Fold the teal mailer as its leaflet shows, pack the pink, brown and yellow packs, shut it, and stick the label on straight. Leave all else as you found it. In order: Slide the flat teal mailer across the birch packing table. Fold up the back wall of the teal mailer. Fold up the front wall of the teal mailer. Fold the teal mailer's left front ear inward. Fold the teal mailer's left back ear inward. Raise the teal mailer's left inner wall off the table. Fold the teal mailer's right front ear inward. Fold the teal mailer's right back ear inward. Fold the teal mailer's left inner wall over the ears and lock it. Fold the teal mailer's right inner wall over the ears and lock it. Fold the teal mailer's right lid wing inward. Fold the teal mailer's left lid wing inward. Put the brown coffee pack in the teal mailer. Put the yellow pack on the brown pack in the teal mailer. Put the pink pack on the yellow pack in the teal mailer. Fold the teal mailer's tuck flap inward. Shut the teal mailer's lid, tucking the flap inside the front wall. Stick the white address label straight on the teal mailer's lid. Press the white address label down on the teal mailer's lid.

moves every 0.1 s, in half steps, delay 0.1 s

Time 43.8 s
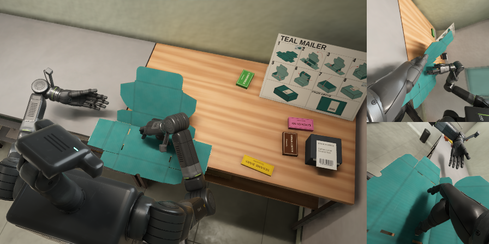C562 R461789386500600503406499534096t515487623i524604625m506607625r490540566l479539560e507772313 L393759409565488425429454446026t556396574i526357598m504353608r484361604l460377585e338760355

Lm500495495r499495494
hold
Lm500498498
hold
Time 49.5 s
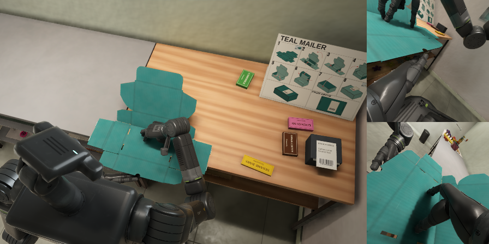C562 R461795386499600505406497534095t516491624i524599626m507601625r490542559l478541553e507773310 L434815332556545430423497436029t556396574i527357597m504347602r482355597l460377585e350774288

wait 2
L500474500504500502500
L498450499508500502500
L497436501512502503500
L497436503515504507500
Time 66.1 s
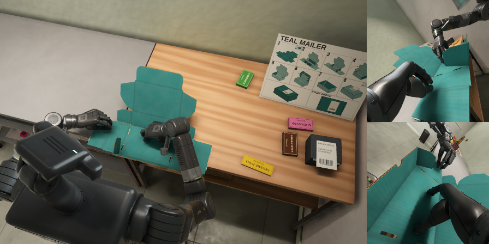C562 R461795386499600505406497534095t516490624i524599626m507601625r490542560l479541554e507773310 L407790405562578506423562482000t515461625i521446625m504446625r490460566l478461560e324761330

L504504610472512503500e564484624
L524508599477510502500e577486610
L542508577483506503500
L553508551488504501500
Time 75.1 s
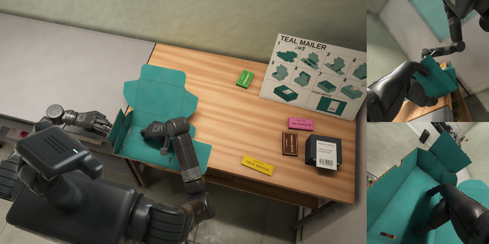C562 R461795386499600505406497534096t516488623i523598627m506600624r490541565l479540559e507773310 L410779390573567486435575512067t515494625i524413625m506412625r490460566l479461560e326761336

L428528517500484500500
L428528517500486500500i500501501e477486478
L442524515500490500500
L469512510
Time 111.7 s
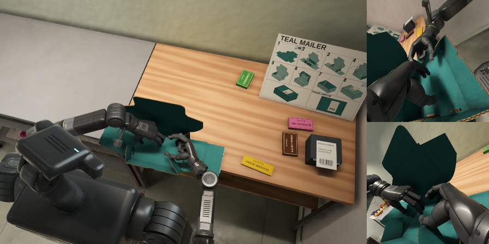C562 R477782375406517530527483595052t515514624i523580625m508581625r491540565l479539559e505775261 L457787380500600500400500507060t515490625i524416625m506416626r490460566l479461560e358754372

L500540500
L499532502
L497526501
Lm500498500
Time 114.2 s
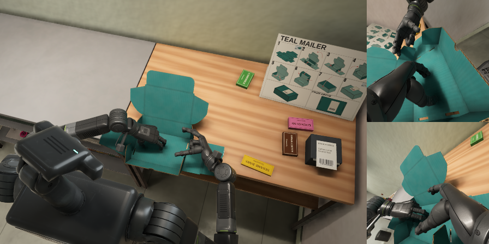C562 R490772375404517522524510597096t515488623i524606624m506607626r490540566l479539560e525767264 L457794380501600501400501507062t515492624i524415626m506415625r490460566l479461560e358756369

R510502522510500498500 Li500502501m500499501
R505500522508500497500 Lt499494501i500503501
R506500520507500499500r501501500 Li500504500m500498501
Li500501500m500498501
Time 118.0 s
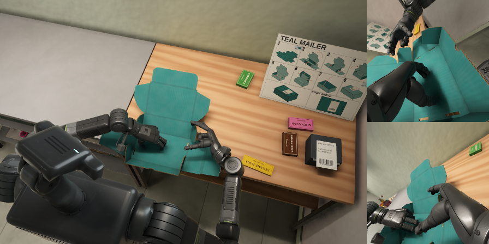C562 R499773382404517523524505597096t515488623i524606624m506607626r491540566l479539560e525769271 L458794380500600501400500507062t515492624i524414625m506417624r490459564l478461558e358756370

R485508493 Lm500500501r500500499
R480502486 Lt500493500i499503500r500500498l500500498
R479498484500500500500 Lt500492500m500502500r500500497l500500498
R479496484m500499500 Lt500493500m500501500l500500498
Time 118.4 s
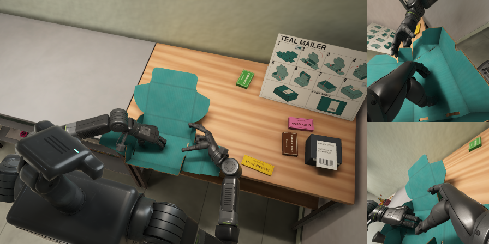C562 R496775380404517523524507597096t515488623i524606624m506607625r491540566l479539560e525769270 L458794380501600501400501507062t516493624i524414625m506417625r490459563l479461557e358756369

R479498484 Lr499499498l500499498
R480498482 Lt500494500
R483500479497500501500m499498500 Li500502500
R489502477 Lt500495500r500500501l501500501
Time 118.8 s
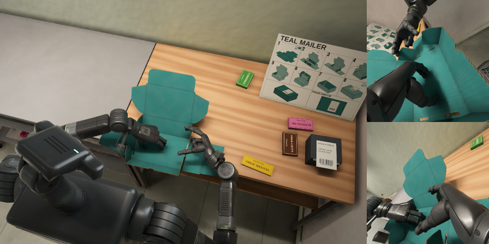C562 R492774376404517523524507597096t515488623i524606624m507607625r491540566l479539560e524768265 L458794380501600501400501507062t515493624i524414625m506417625r490458561l478460555e358756369

R491504476495500502500 Lm500500501
R491504476m498499500 Lt500496500r500501502l501501502
R493508477497500501500 Li500501500
R496512480503500499500 Lm500499500r500501502
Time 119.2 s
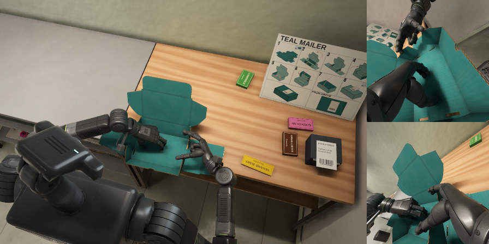C562 R490774371404517523524509597096t515488623i524606624m508606625r491540566l479539560e523767260 L458794380501600501400501507062t515493624i524414625m506417625r490459562l479460556e358756369

R497518483510498498500m497500500 Lt500497500l500500501
R497522488515498496500 Lt500497501l500500501
R498516495 Lr500500501l500500501
R500510500504500500500 Lm500499501
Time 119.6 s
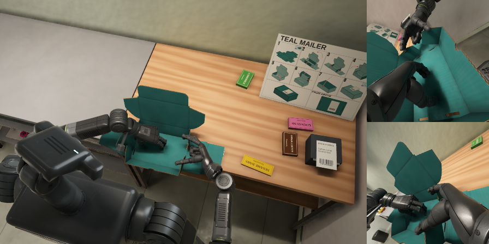C562 R490777368404517523524501597096t516488623i524606624m508605625r491540566l479539560e519768257 L458794380501600501400500507063t515493624i524414625m506417624r490460564l479461558e358756369

Rm496501501
Lt500496500
Rt497500500i500499501m496500501 Lt500495500i500502500m500500501r500500499
R498506504t497506501i500490501m499493499 Ll500500499
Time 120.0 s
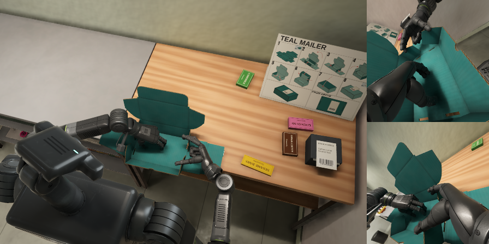C562 R490777367404517524524499597096t518488623i524606624m507606626r491540566l479539560e517769256 L458794380500600501400500507062t515493624i524414625m506417625r490460564l479461558e358756370

R498508508t497511501i500485501m499489499 Lr500499498
Rt497513501m499490499 Lt500496500
R500508509500500500500t497511500i500490499m499489500
R498508508i500488500m499488500 Li500501501r500500501
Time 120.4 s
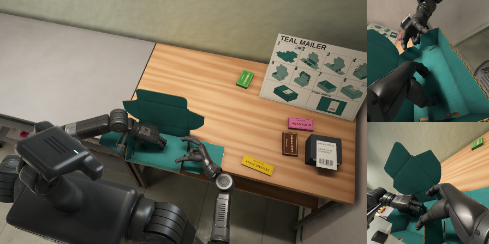C562 R490777368404517524524499597079t517499625i524591625m508594625r491540566l479539560e517769257 L458794380500600501400500507062t515493624i524414625m506417625r490459563l478461557e358756370

R498508508501500498500i500487500m499488500 Lt500496501
R497510507503500499500t496501498i500494500m499488500 Lt500497501m500499501l501500501
R499510506t495506499i500495500m499495500
R499510506504500500500t494511500m499495500 Lt500496500
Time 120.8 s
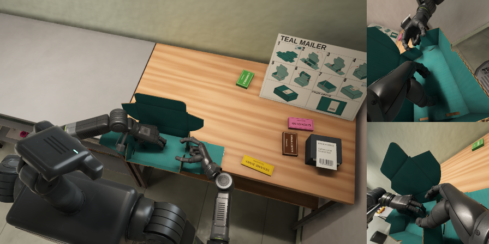C562 R490778369405517524524498597059t522506625i524579625m507581625r491540566l479539560e517770258 L458794380501600501400501507062t515493624i524414626m506417625r490459564l479461558e358756369

R499510506t494505500i500497500 Lt500493500i500503500m500501500l500500499
R497512507505500498500t494516498i499491499m499489498r499500497l500500498 Lt500492500r500500498l500499498
R497512505505500498500t496526494i499486497m499484496l500500497 Lr500500497
R497512505507500499500t495522495i499489498m499488497r500500497 Lt500493500l500499498
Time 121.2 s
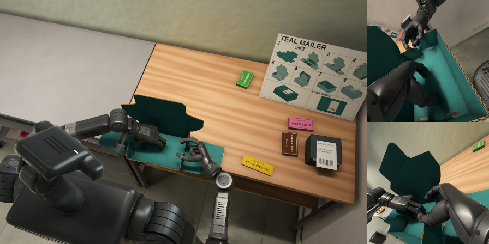C562 R490778370405517525524495597036t522522624i523572625m507574624r490540565l479539559e516771259 L458794380501600501400501507062t515492624i524414625m506417625r490459563l479460557e358756369

R499510506507500499500t495508498i500498500m499497500r500500497l501500497 Lt500494500
R499510506507500499500t496495502i501505502m499502501r500500497
R497512505508500497500t497489503i501507501m499503501r500500497l501501498 Lt500495500i500502500
R497512505510500498500t496487503i501506501m500504501r500500497l500500498 Lm500500501r500500501l501501501
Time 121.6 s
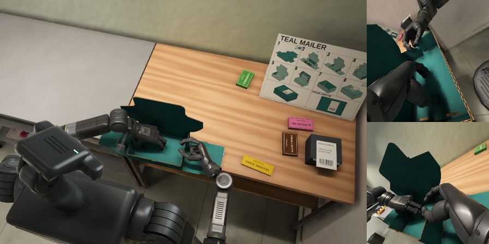C562 R490779371405517526524490596017t520537621i523568624m507569623r490540561l479539555e513772260 L458794380501600501400501507062t515493624i524414625m506417625r490459561l478459555e358756369

R498514508510500498500t495487502i500505500m500505501r500501498l500501498 Lt500496500
R501516507512500499500t494487502
R499518506512500497500t493488502i500503500m499504501r500502500l500501501 Li500501500m500499500r500500501l500500501
R500518504511500496500t492488502r500501502l500500502 Lt500497500r500500502
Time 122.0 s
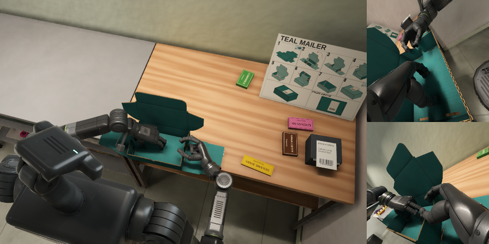C562 R489779372405517527524482595027t524532622i523573625m507573624r490540559l479540553e510774262 L458794380501600501400501507062t515493624i524414625m506417625r490459562l479460556e358756369

R498518504t491488502r500500503l500499503 Ll500500502
hold
Rt491488502r500500502l500499502
Rm499501500r500500502 Lr500500501
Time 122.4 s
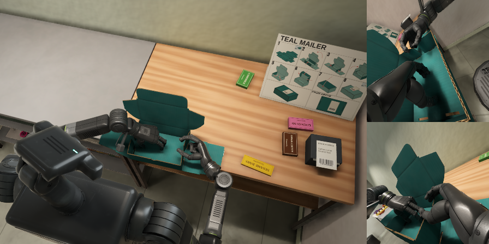C562 R489780373405517528524478595030t525530623i524575625m508575625r490541562l479539556e509775263 L457794380501600501400501507063t515492624i524413625m506416625r490459564l479460558e358756369

Ri500501500l500500502 L493520501
Rr500500502 L493502501t500499501m500499501l500500501
Rt490488501 L494478499t500501501i500500501m500497501r500501501
L496450498t500503501m500497501
L499424497i500499500m500498500r500500501
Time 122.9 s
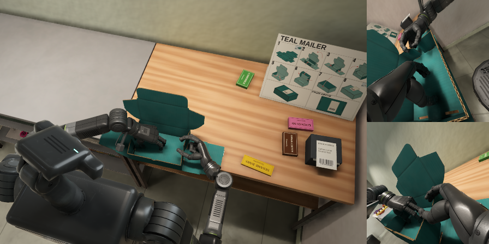C562 R489780373405517528524478595031t525530623i524576625m508575625r491541564l478539558e509775263 L457794380500600500400500507063t515492624i524414625m506414625r490459565l478460559e358756370

R500516496 L495414496r500500501
L487414490499502497500
L471420487500504491500
L453436483499508484500
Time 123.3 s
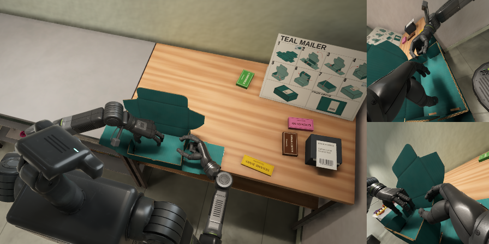C562 R489780373405517528524478595031t525530623i524576625m508575625r491541565l478539558e509775263 L456778379501600501400501507066t515494625i524413625m506412625r490460566l478460559e358751374

L432458480500512476500
L417476475499514469500
L406490474498516466500
L402496474499516464500
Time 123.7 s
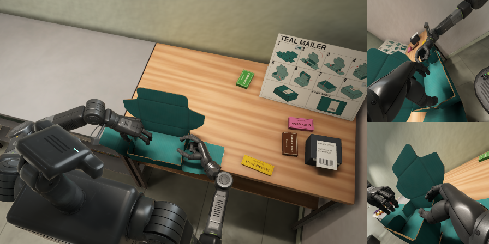C562 R489780373405517528524478595031t525530623i524576625m508575625r491541565l478539558e509775263 L445769375515599500402515514067t515494625i524413625m506412625r490460566l478460559e341748369

L404504475500514467500
L405512476499508469500
L408526479497498472500
L412542481495490478500
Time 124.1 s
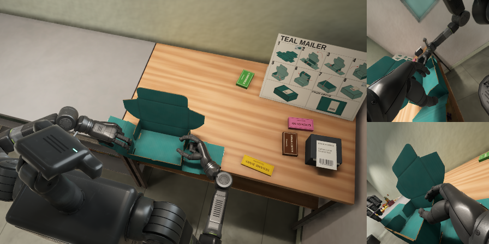C562 R489780373405517528524478595031t525529623i524576625m508576625r491541565l478539558e509775263 L426769369537593498410537522067t515494625i524413625m506412625r490460566l478460559e316740352

L415560485492480483500
L420572487491474487500e450438433
L428576489491470487500
L438572491492472488500
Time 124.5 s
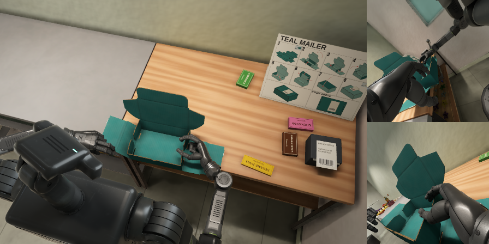C562 R489780373405517528524478595032t525529623i524576625m508576625r491541565l478539558e509775263 L412776366549587499413548513067t515494625i524413625m506412625r490460566l478460559e302727336

L453568496496472485500
L467564500498472479500e516576389
L486558507501474474500e538602379
L499554513504476473500e559610386
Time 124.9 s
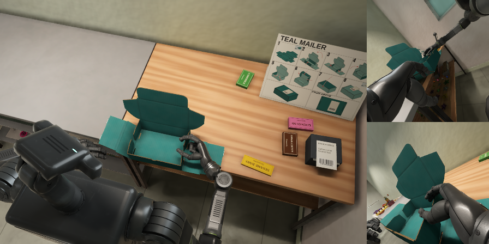C562 R489780373405517528524478595032t525529623i524576625m508576625r491541565l478539558e509775263 L400791366558581507419559493067t515494625i524413625m506412625r490460566l478460559e300731320

L512546526505480476500e570602420
L521538541503482479500
L531526563502488486500
L534518573500492491500
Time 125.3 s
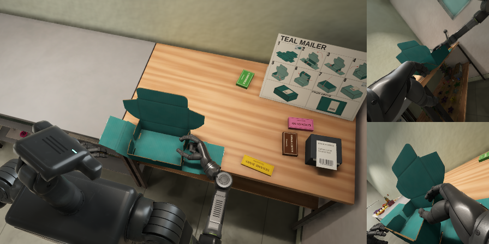C562 R489779373405517528524478595032t525529623i524576625m508576625r491541565l478539558e509775263 L401800370569570518432571483067t515494625i524413625m506412625r490460566l478460559e312751304

L527508556
hold
hold
L502498501502500501500
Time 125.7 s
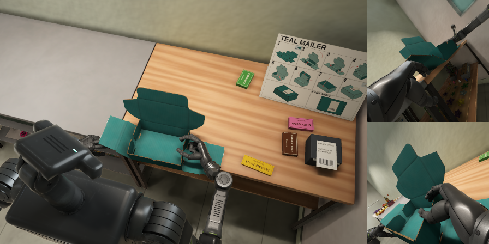C562 R489780373405517528524478595032t525529623i524576625m508575625r491541565l478539558e509775263 L406802380571567520436574481067t515494625i524413625m506412625r490460566l478460559e319759309

hold
hold
L514478504500508500500t500496500i500504500m500505500
L525456507500516500500e482484543
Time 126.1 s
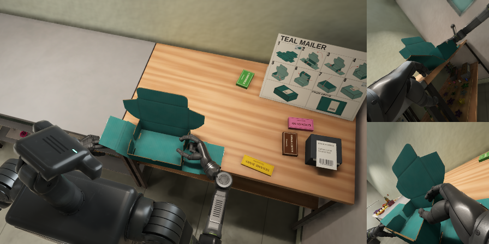C562 R489780373405517528524478595032t525529623i524576625m508576625r491541565l478539558e509775263 L406802380571567521436574482067t515494625i524413625m506412625r490460566l478460559e319759309

L532440512500520500500e478478558
L534440513499522502500
L536440512500524500500t500493500i499504500m500503500r500500498l501500499
L540442510500526500500t500488499i499507500m500506499r500500497l501500497
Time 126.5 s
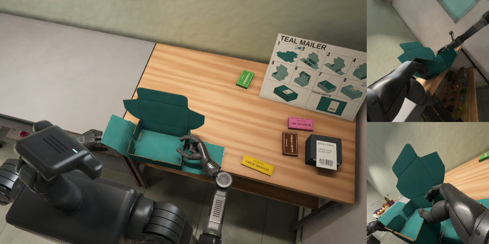C562 R489780373405517528524478595032t525529623i524576625m508576625r491541565l478539558e509775263 L410793382573567513434574489059t516491625i524417625m506417625r490460566l478460559e316755318

L542448509500528500500m500505499
L547452508498532499500t499504500i500497500m500496500r500500502l500500502
L552458506500534500500m500493501r500500502l500500502
L557466506500532500500m500493501
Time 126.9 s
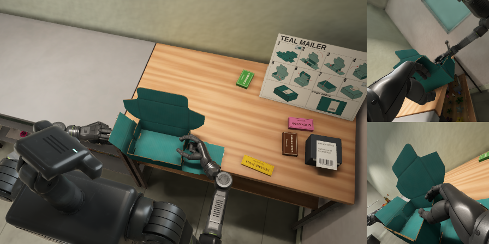C562 R489780373405517528524478595032t525529623i524576625m508576625r491541565l478539558e509775263 L418783383574567499433574502044t515481624i523422625m506422625r490460564l479460557e317754331

L563470503499528502500m500495500l500500501e543510569
L561476502499524502500e545508560
L541484501e531506538
L522494501500506500500e515504516
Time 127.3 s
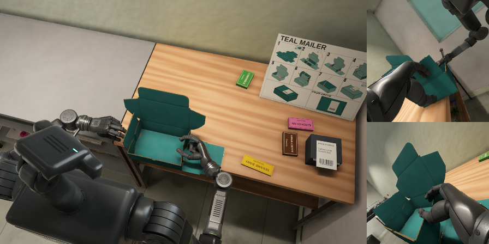C562 R489780373405517528524478595032t525529623i524576625m508576625r491541565l478539558e509775263 L429777383572567484434574515057t514489625i523418625m506416625r490460566l479461559e325756344

Lm500499500
Li501498500
hold
Rt490496500i500492500m498491500 Lm500500501
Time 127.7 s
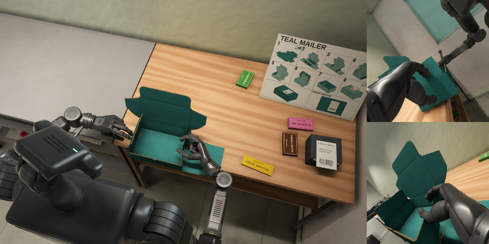C562 R489780373405517528524478595032t525529623i524576625m508576625r491541565l478539558e509775263 L431776383572567482435574516057t514489625i524419625m506415625r490460566l479461560e327756346

R500518496t491503499i499488499m498488499r499500498l501500499 Li500497500
R502520496502500501500t492509497i499486498m498486497r499500497l501501497
R502518496t492504499i499493499m499493498
R502516496504500500500t492496501i500499500m499499500r500500497 Lm501499500
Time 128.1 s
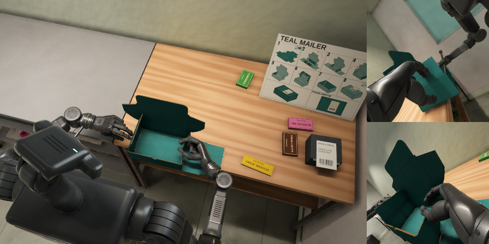C562 R489780372405517528524477594009t523539620i523563624m507564623r490541562l479540556e509775263 L431776382572567482435574516057t514489625i524418625m506417626r490460566l479461560e327756346

Rt493490503i501504501m499502501r500500497l500500498 Li500497500
Rt493488503i501504501m499503501l500500498
Rt493487504i501504501r500501498l500501498
Rt493487503i500503501m499502501
